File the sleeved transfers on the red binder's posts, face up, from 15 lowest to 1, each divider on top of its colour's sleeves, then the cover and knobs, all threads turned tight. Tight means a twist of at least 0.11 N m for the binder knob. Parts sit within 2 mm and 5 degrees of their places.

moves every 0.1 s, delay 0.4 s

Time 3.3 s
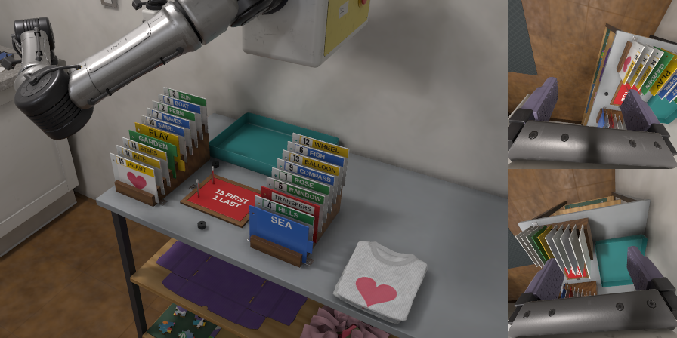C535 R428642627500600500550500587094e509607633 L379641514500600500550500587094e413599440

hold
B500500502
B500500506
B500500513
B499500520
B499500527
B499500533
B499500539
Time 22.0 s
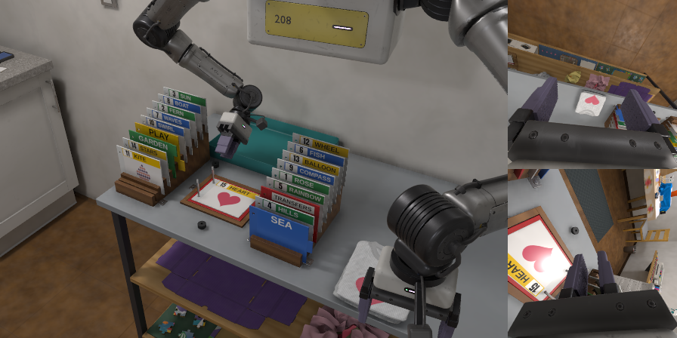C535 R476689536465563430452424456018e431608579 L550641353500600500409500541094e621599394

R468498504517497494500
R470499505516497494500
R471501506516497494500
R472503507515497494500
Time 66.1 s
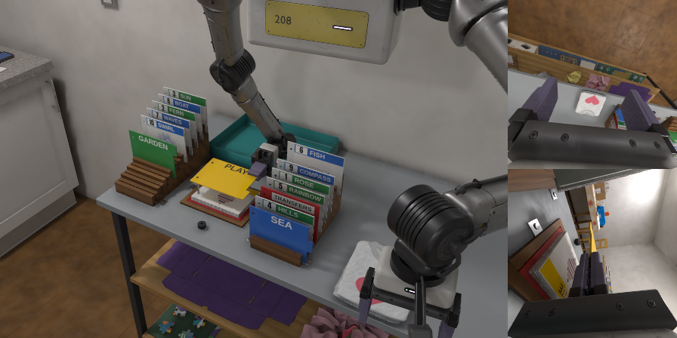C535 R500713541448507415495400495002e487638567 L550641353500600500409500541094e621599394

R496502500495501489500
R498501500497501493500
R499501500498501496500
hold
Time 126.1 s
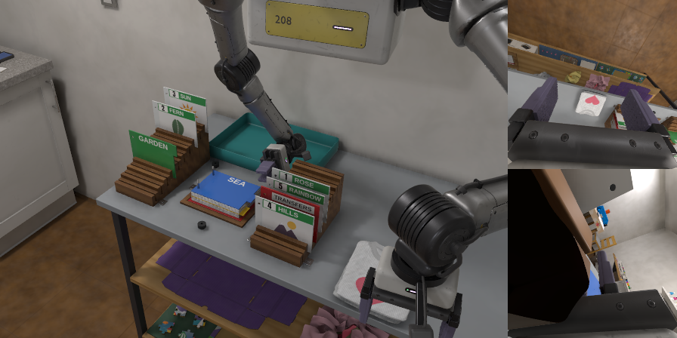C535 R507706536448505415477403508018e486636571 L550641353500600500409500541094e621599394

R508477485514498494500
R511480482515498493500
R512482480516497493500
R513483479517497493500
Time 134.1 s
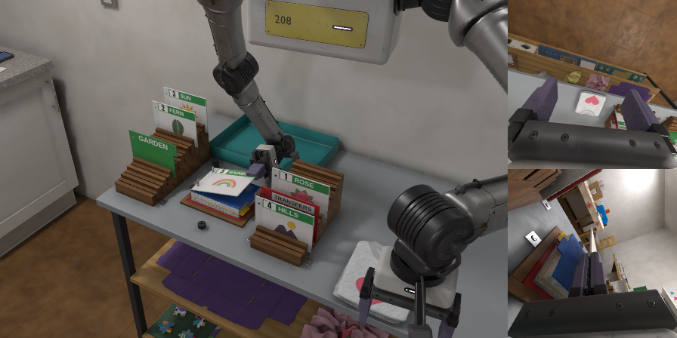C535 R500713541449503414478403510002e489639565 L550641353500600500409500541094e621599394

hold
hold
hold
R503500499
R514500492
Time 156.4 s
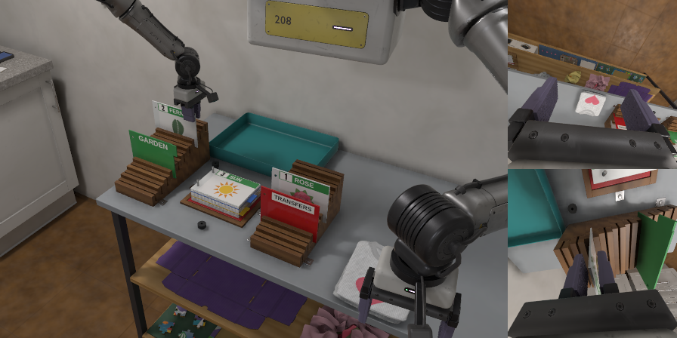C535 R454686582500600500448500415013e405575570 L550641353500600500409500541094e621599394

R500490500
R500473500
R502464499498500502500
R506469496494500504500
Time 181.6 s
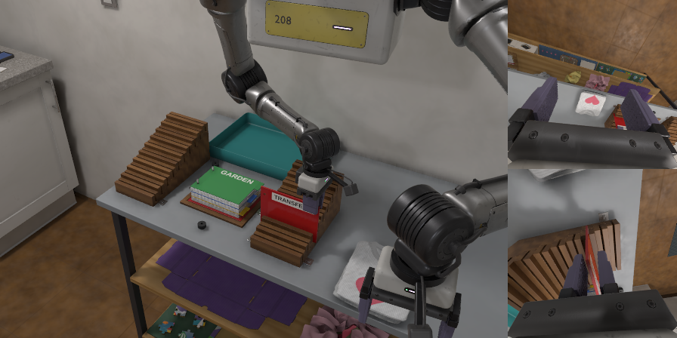C535 R539700486499600499448499415019e496643554 L550641353500600500409500541094e621599394

hold
hold
hold
hold
hold
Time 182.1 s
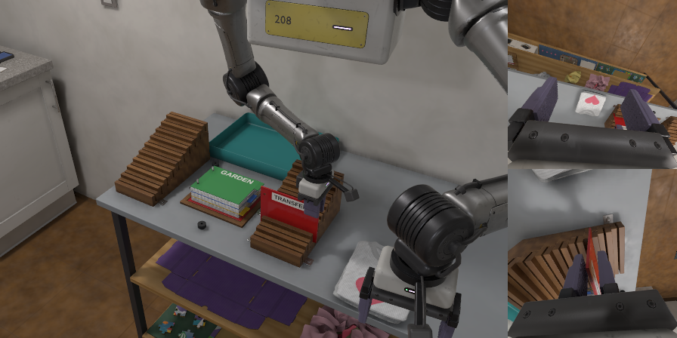C535 R539701486500600500448500415019e496643554 L550641353500600500409500541094e621599394

R499497499
R499482499
R499466500498500501500
R496464503495500503500
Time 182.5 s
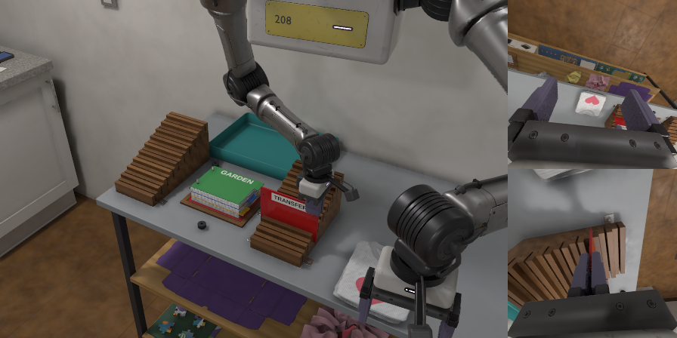C535 R539701486500600501448501415004e496643554 L550641353500600500409500541094e621599394

R492470508491500506500
R489479513487500508500
R487486517484500509500
R484493520483500510500
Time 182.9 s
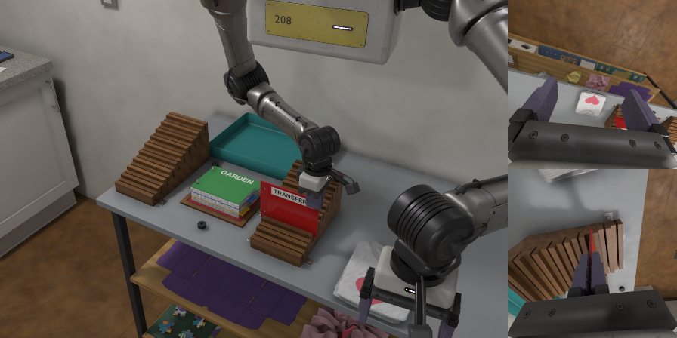C535 R539692486500600499448499415003e496642557 L550641353500600500409500541094e621599394

R482498523483500510500
R480503525483500510500
R479506527483500510500
R479509529483500510500e472485519
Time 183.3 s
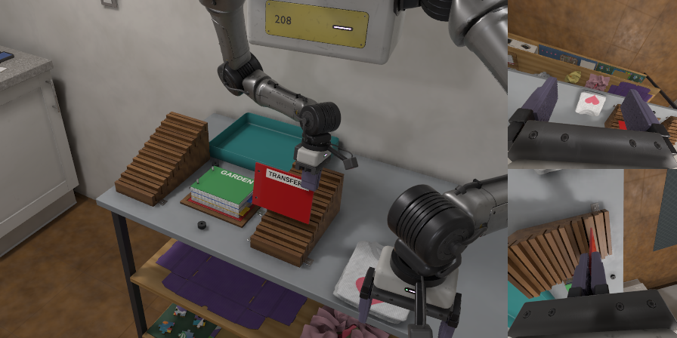C535 R534683492488597479449476417003e488637568 L550641353500600500409500541094e621599394

R478512530483500510500e474486515
R478515531483500511500e478488511
R478516531483500511500
R478518531483500510500
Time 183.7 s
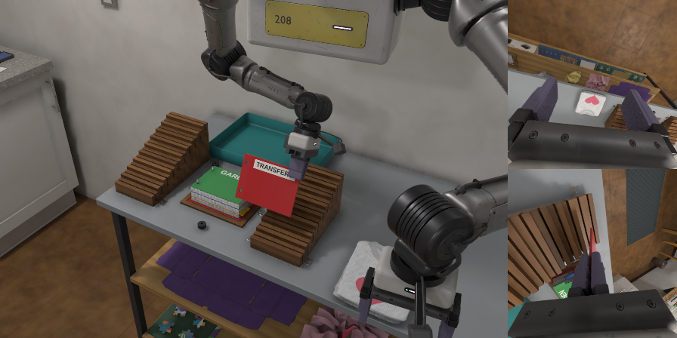C535 R525685503474586456455449427003e476631578 L550641353500600500409500541094e621599394

R478519531483500510500
R479520529484501510500
R481520528484501510500
R483520527483500510500
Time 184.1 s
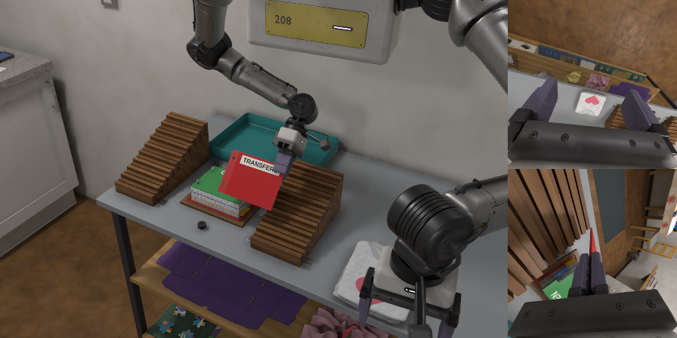C535 R516691516462567436465426443003e468626582 L550641353500600500409500541094e621599394

R484520525483500510500
R485519522483500510500
R487518519484501510500
R490516516486501508500
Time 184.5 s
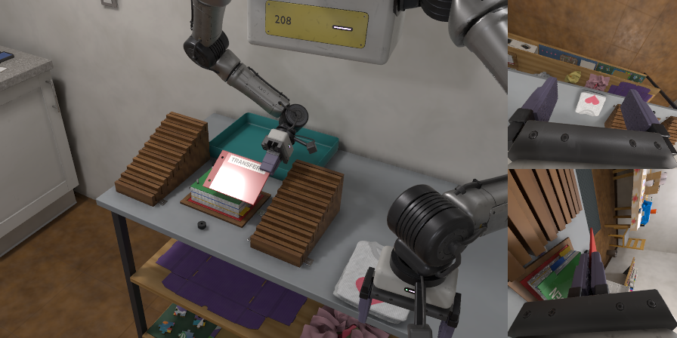C535 R508700529453543423478410463003e470628580 L550641353500600500409500541094e621599394

R493515512489501507500
R496512506494500504500
R499509501
R499505500
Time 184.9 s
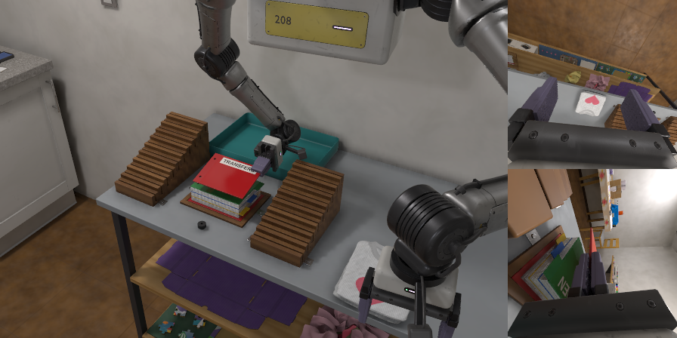C535 R502708538449516415492401487003e481634573 L550641353500600500409500541094e621599394

hold
hold
hold
R499498500497501498500
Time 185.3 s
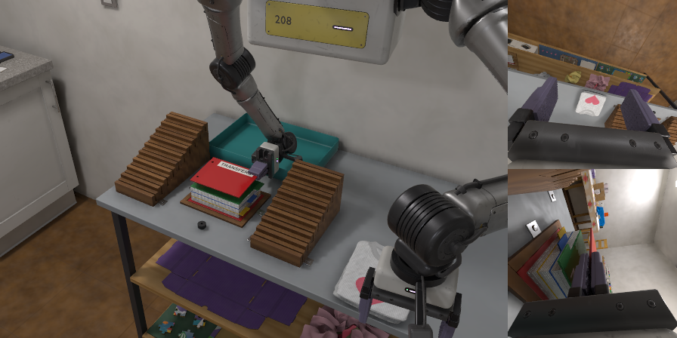C535 R501712541449507414496400494003e488637568 L550641353500600500409500541094e621599394

R499496500495501494500
R499494500493501491500
R498492502492501490500
R498493502492500491500
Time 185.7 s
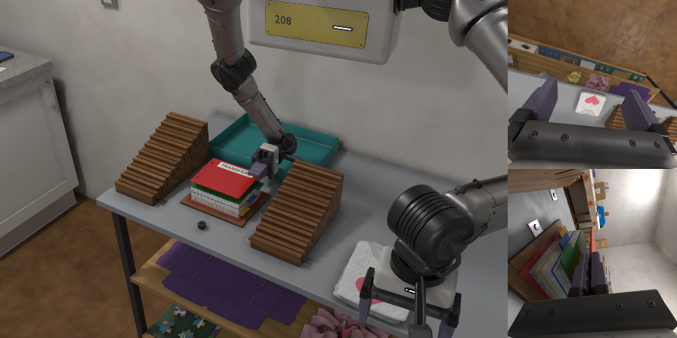C535 R501712541448506415495400496003e488637568 L550641353500600500409500541094e621599394

R498494502494500493500
R499497501496501496500
hold
R500500500
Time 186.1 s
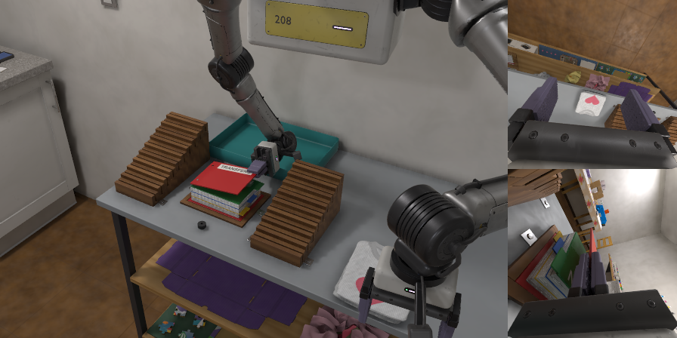C535 R500709541448504414482402507003e485637570 L550641353500600500409500541094e621599394

hold
R500500501501500500515
hold
hold
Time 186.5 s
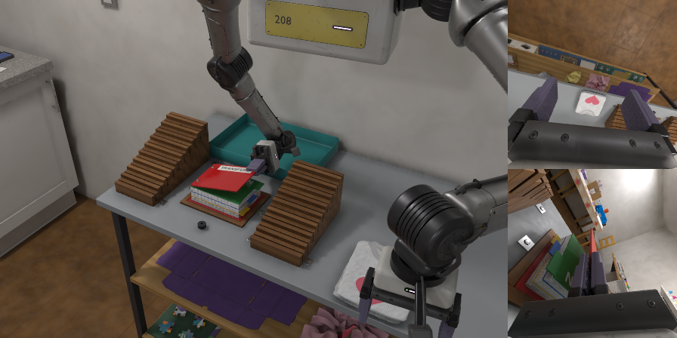C535 R500709541448502415478403511003e485637570 L550641353500600500409500541094e621599394

hold
hold
hold
R502500498
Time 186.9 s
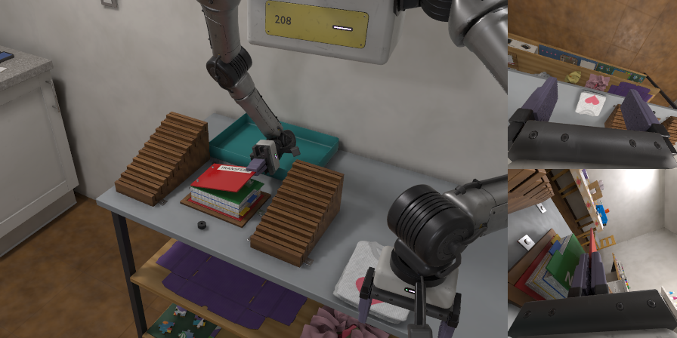C535 R500709541448503414478403510003e484636570 L550641353500600500409500541094e621599394

R513500491
R524498485
R521488488
R510479495e491490517
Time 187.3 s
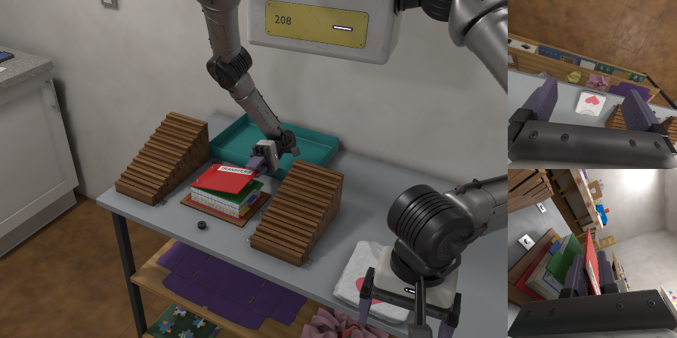C535 R500709541448503415478403510018e485636570 L550641353500600500409500541094e621599394

R500484501e491490516
R499494501
hold
hold
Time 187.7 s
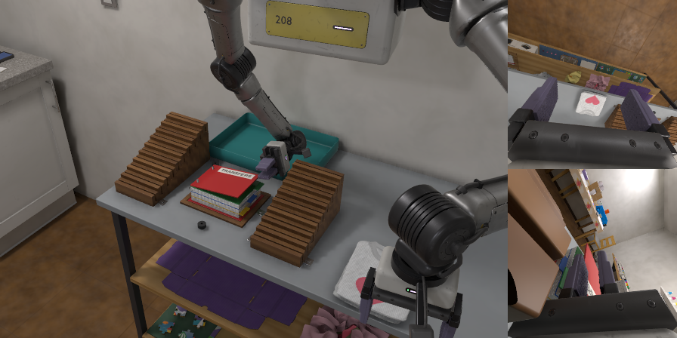C535 R507704536448503415478403510018e486635572 L551641353500600500409500541094e621599394

R496500497505498499538
R492501493511496499500
R487501489515494498500
R485501487517493497500
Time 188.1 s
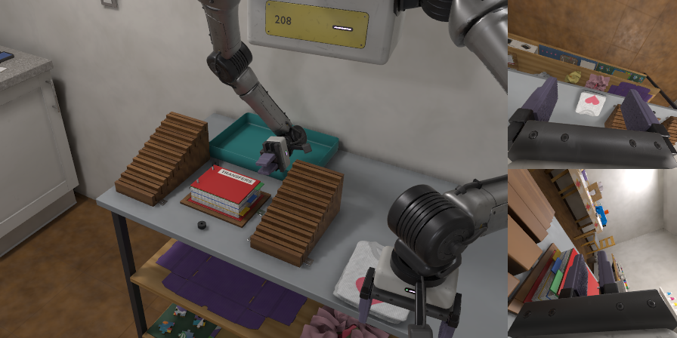C535 R507703537448503415478403510018e485634574 L550641353500600500409500541094e621599394

R483501485518493497500
R481501483518493497500
R479501481518492497500
R478502481518492497500
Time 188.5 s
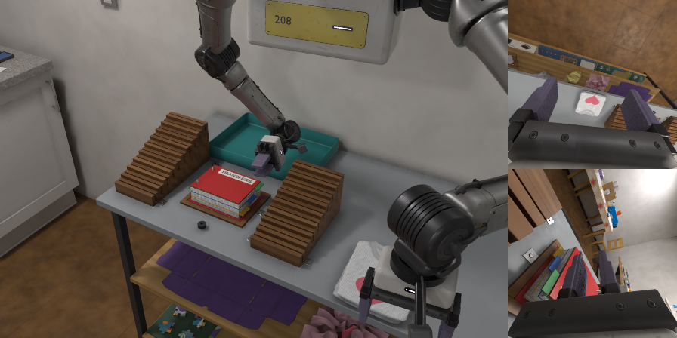C535 R502703532455522414475404489030e472630578 L550641353500600500409500541094e621599394

R476503481518493498500
R476504481519493498500
R476506481518493497500
R475508481518493497500
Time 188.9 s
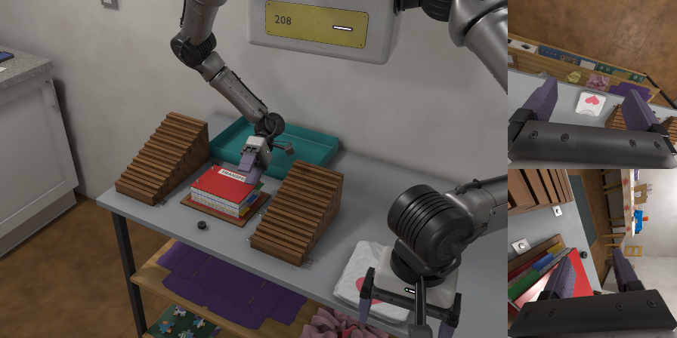C535 R494704525466547419473412461056e455624581 L550641353500600500409500541094e621599394

R475510483518493497500
R477511485518492497500
R479514487518493497500
R480516488519493497500e475501474
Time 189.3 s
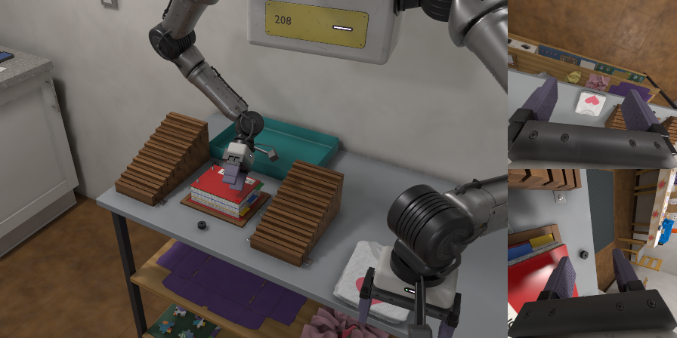C535 R483706517476569432475427436056e442619578 L550641353500600500409500541094e621599394

R482519491519493497500
R482520493519493497500
R485521496519493497500
R487521497519493497500
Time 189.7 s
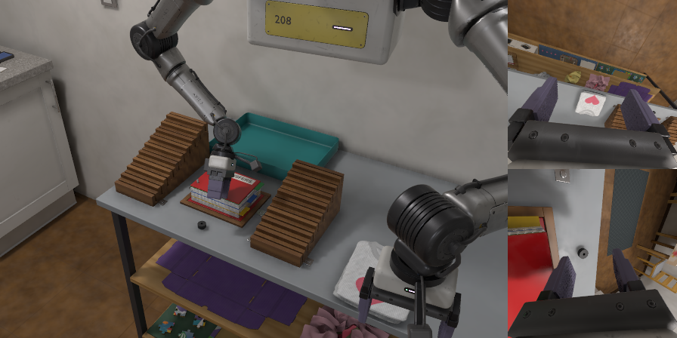C535 R474712511486586450480448417056e431618570 L550641353500600500409500541094e621599394

R489520498519493497500
R491518500519493497500
R493514501516494498500
R495510501513495498500
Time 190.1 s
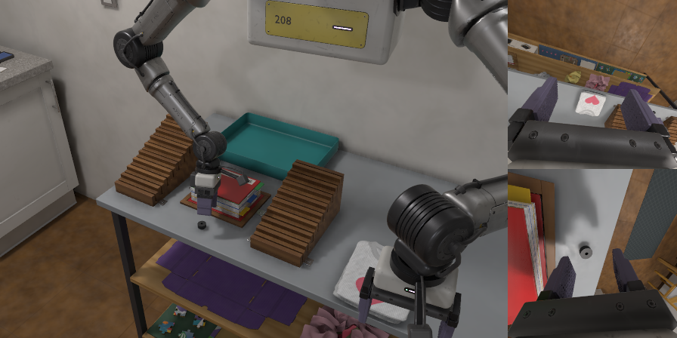C535 R467721509494596474488474404056e423620558 L550641353500600500409500541094e621599394

R497506502508497499500
hold
R501500501501500500500
hold
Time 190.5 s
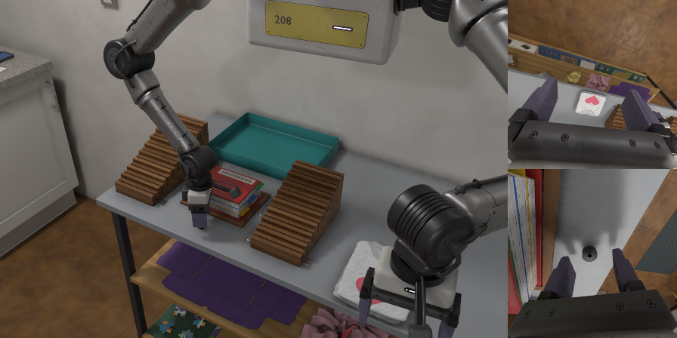C535 R464727509499600497497497400056e420622547 L550641353500600500409500541094e621599394

hold
hold
R501512501500500500463
R502522501
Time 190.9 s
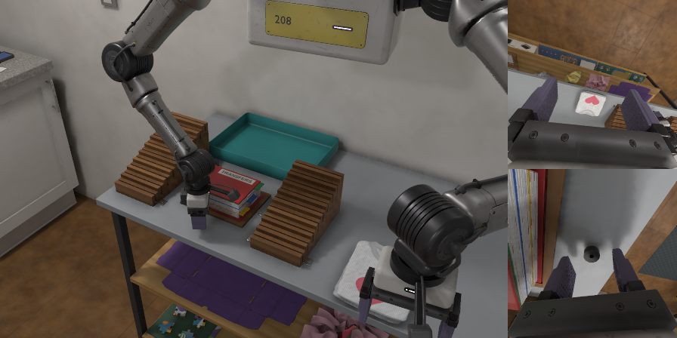C535 R463727509500600500497500400056e420623546 L550641353500600500409500541094e621599394

R502517501
R500506501
hold
hold
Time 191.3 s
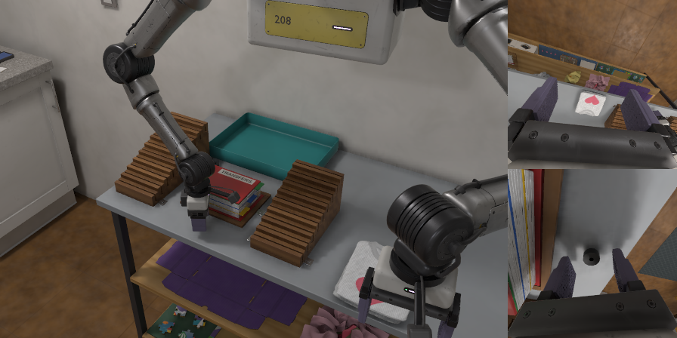C535 R464732509500600500497500400056e423625545 L550641353500600500409500541094e621599394

hold
hold
R500500500
R500498500500500500493
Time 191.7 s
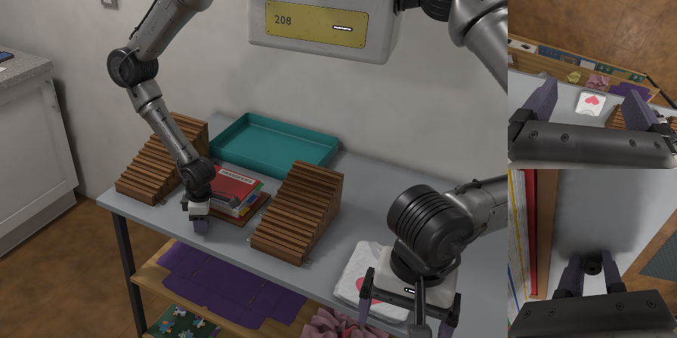C535 R464734509500600500498500400025e423626545 L550641353500600500409500541094e621599394

R500490500500500500504
R500481501
R498475508500496500500
R496473517500491500500
R494472526500487500500
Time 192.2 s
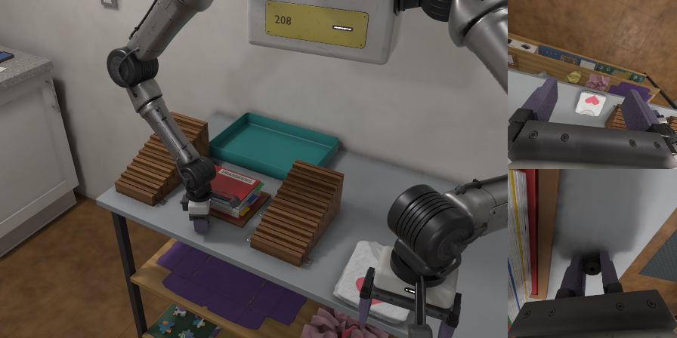C535 R464732509500600500497500400024e423625545 L550641353500600500409500541094e621599394

R494473531500484500500
R494476535500482500500
R494480538500481500500
R494485538500482500500
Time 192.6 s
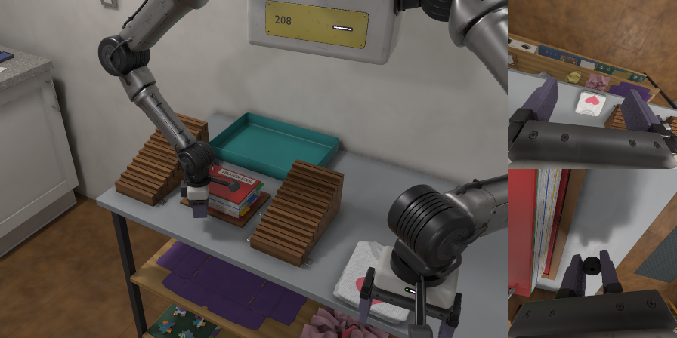C535 R463721516500600500509500400024e416617550 L550641353500600500409500541094e621599394

R495489537500483500500
R497495531500486499500
R498500525500489500500
R499504514500494500500
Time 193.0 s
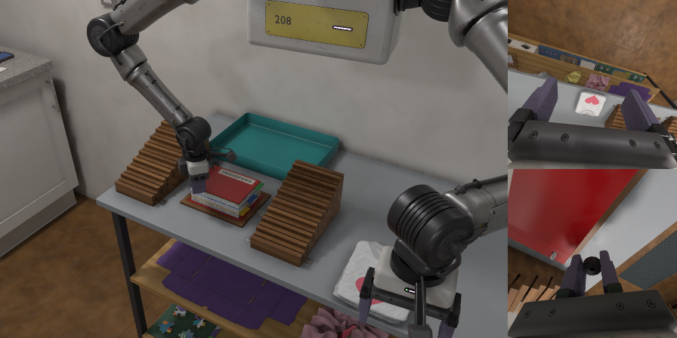C535 R460712532499600500535500406024e410606556 L550641353500600500409500541094e621599394

R500507505
hold
R500502499
hold
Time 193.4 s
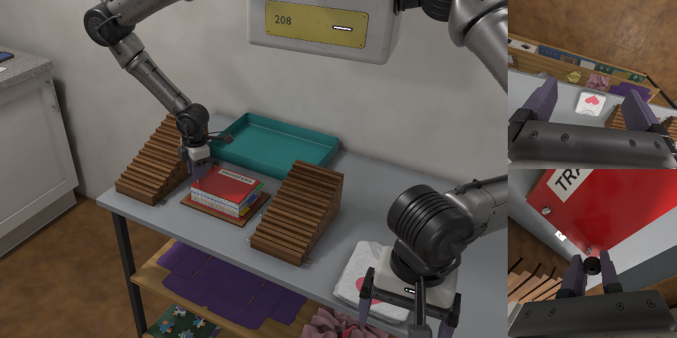C535 R459711542500600500550500413024e410602559 L550641353500600500409500541094e621599394

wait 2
R499503500
R499506499
R500507499
R500505500
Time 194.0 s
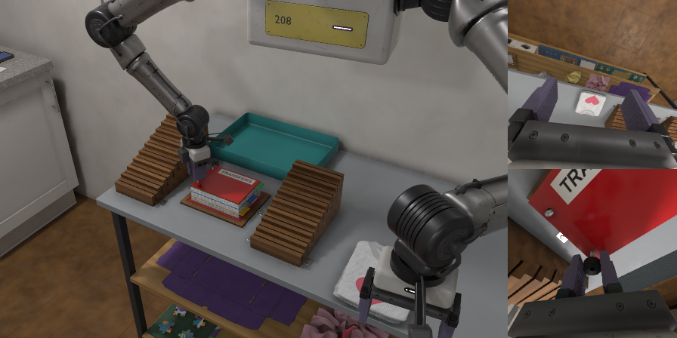C535 R459712542500600500550500413024e410603559 L550641353500600500409500541094e621599394

R500504501
R500504500
hold
hold
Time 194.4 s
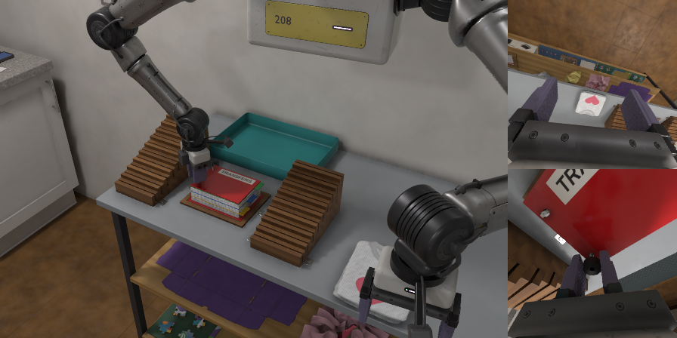C535 R459715542500600500550500413024e411605559 L550641353500600500409500541094e621599394

hold
R500501500500507500500
R500503500500518500500
R501503500500533500500
R501502500500546500500
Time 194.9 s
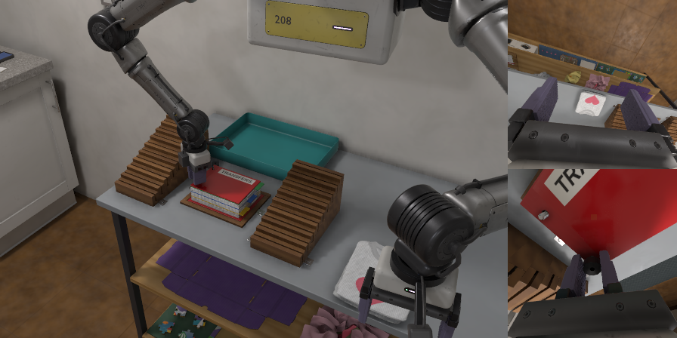C535 R459716542500600500550500413024e411605558 L550641353500600500409500541094e621599394

R501502500500553500500
R501502500500554500500
R501502500500554500500e509501513
R501502499500554500500
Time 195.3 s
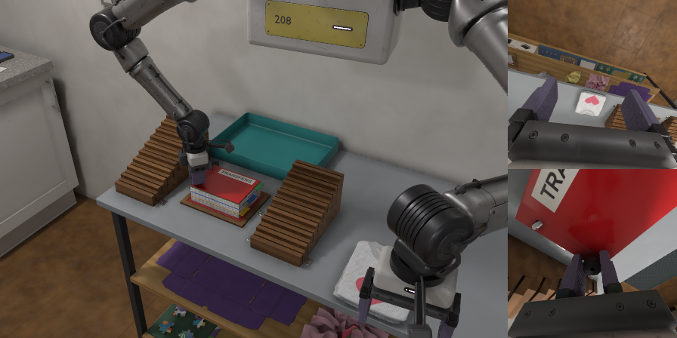C535 R459716542500600500517500402024e413605562 L550641353500600500409500541094e621599394

R501502499500555500500
R501502499500555500500
R501502499499554500500
R501502499499554500500
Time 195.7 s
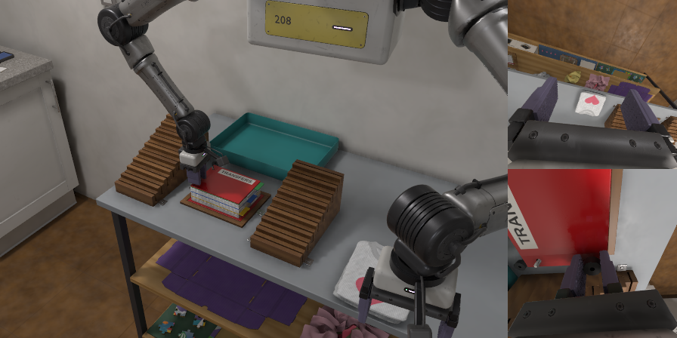C535 R459716542500600500443500418024e417605568 L550641353500600500409500541094e621599394

R501502499500555500500
R500502499500555500500
R500502499499555500500e522502519
R500502499499555500500
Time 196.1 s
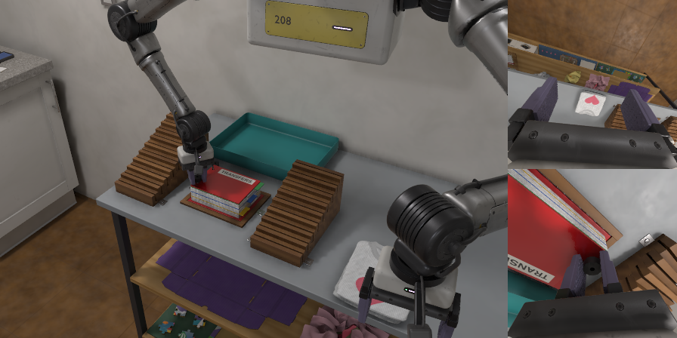C535 R459716542500600500401500484024e424605576 L550641353500600500409500541094e621599394

R500502499500554500500
R500502499500554500500
R500502499499555500500
R500502499499555500500
